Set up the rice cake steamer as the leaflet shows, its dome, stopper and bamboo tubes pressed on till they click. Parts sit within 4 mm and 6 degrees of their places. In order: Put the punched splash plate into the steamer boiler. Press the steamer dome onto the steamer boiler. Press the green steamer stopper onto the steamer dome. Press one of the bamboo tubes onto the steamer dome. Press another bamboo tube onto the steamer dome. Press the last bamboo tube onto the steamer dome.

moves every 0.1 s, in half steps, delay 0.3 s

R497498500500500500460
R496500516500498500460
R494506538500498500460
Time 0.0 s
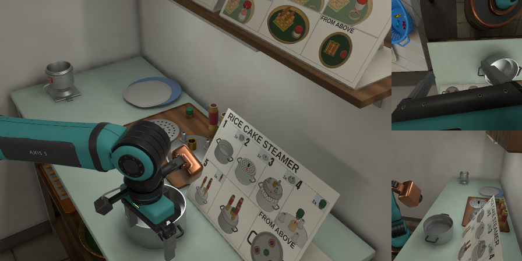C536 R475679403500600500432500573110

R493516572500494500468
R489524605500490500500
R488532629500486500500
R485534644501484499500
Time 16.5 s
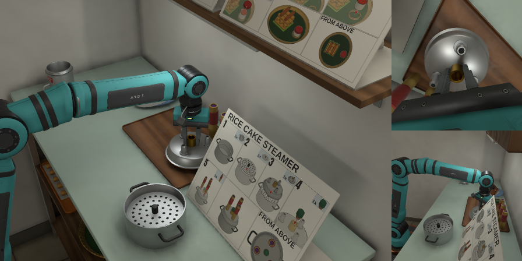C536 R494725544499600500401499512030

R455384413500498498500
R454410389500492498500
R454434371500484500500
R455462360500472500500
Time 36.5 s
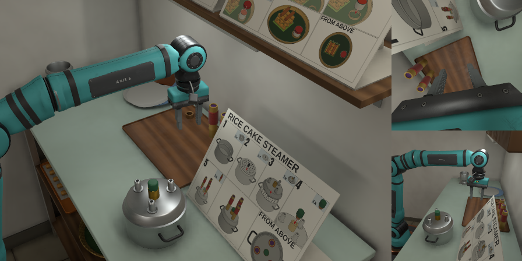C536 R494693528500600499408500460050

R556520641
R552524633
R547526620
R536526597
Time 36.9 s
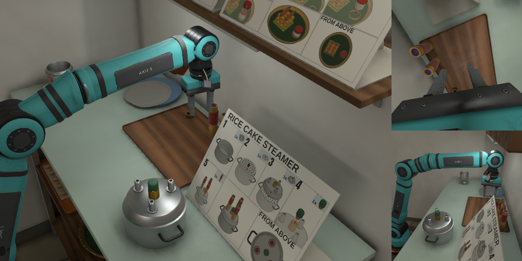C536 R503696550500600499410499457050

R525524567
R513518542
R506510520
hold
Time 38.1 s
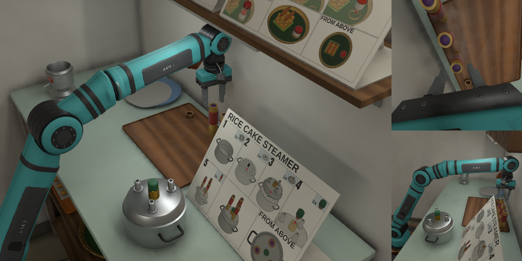C536 R513706574500600500410500457050

hold
R498500499500500500460
R498498499500500500460
R498498499500500500460
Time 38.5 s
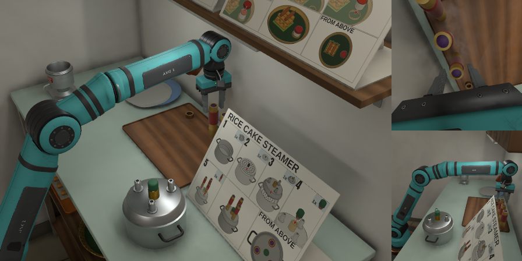C536 R513711574500600500410500457050

R498498499500500500490
R498498499500500500490
R498498499500500500490
hold
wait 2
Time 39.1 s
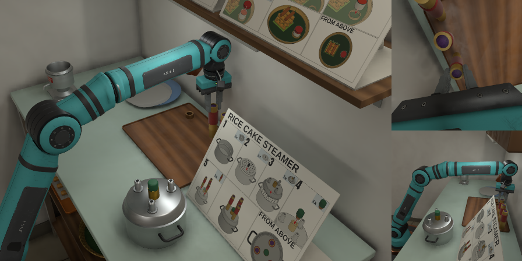C536 R513711574500600500410500457029

hold
R496474498
R493448492
R480420473
R463408447
R442420417
R427444394
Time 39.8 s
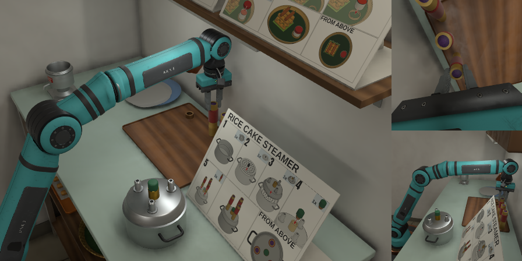C536 R513708574500600500410500457029

R417472378
R411490371
R410498368
R410498368
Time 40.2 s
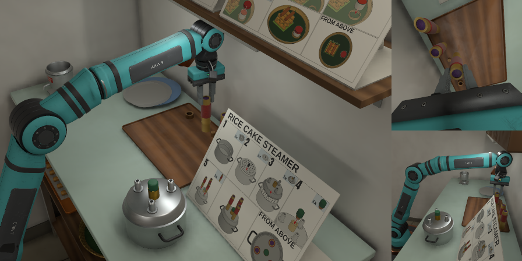C536 R505697562500600500410500457029

R414492365
R419484363
R426470362
R437454363
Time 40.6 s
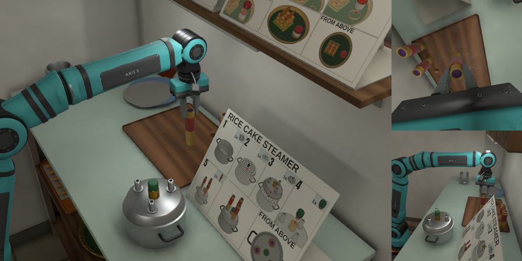C536 R492696542500600500410500457029

R451434367
R464416372
R477402378
R485396379
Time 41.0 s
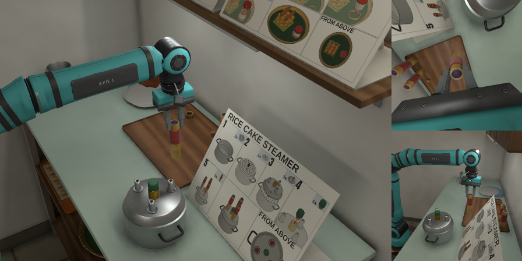C536 R481692521500600500410500457029

R488398378
R486404373
R481414366
R476422362
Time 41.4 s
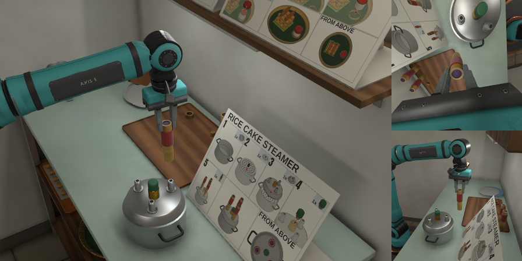C536 R477679502500600500410500457029

R472434357
R470444356
R468464364
R471488377
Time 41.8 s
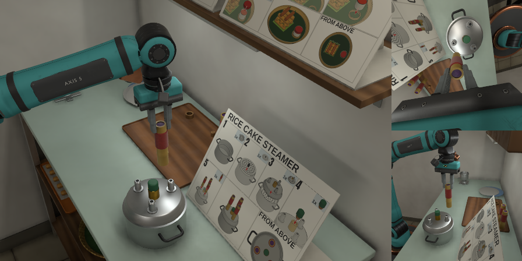C536 R475666482500600501410500457029

R477526406
R484554437
R490564466
R494556484
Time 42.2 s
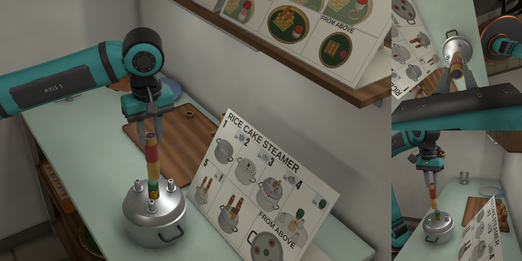C536 R471661462500600501410500457029

R496534494
hold
hold
hold
